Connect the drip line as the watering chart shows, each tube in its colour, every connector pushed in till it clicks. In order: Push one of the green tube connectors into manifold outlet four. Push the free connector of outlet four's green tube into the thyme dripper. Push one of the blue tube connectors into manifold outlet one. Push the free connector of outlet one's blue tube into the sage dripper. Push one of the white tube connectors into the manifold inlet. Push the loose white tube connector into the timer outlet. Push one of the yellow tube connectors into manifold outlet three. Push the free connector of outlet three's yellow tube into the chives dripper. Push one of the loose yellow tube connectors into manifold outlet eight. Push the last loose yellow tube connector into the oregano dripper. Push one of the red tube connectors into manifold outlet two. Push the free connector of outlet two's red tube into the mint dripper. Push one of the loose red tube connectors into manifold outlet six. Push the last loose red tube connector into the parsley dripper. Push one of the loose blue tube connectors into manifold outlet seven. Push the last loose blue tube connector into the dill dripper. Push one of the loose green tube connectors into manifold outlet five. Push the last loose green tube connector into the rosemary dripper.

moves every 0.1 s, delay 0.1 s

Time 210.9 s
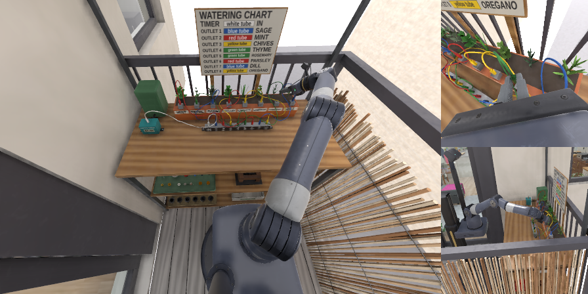C554 R588630440448565556574500568012e578580334

R500508500
hold
hold
hold
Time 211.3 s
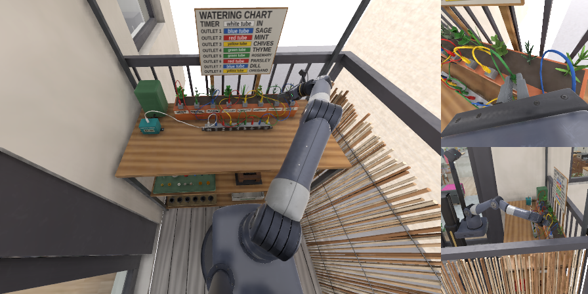C554 R588633440448564557574500567012e578581334

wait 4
R500500498
hold
hold
hold
